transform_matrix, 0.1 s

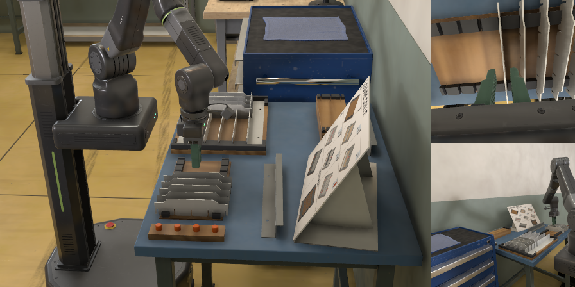R 378 -419 87, -1 0 -100, 0 -100 0, 20. Base. Camera 584 -1817 853, -10 89 -45, 100 9 -3
matrix: 1.000 -0.001 -0.005 0.378 -0.001 -1.000 0.003 -0.419 -0.005 -0.003 -1.000 0.087; gripper: 0.020
base: 0.000 0.000 0.000

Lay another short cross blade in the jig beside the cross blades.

matrix: 1.000 -0.001 0.003 0.378 -0.001 -1.000 0.003 -0.418 0.003 -0.003 -1.000 0.084
